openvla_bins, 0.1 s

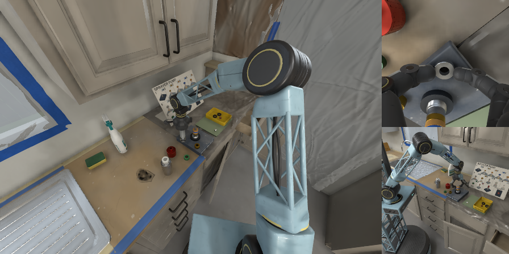R -57 61 910, -1 72 70, -14 -69 71, 26, tips 0 -27 158, 30 122 159, 0 22 160, -30 122 159. Base. Head 10 44. Camera 1641, 0 -72 -70

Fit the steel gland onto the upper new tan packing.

128 125 125 128 128 128 18 128 129 128 128 126 129 128 127 128 128 126 129 128 128 128 128 128
